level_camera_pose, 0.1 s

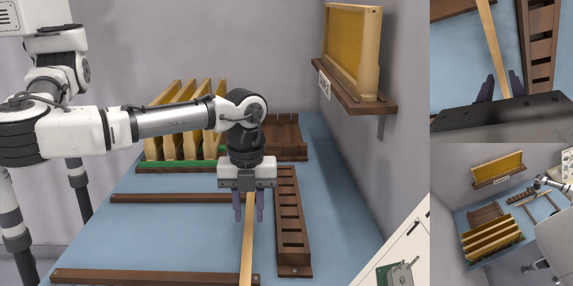R 38 406 626, 0 100 0, 99 0 -12, 32. Base. Camera 458, -3 36 93, 100 7 0
R510601407500600500599500488032 B500500500

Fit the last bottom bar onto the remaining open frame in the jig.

R510603407500600500599500488032
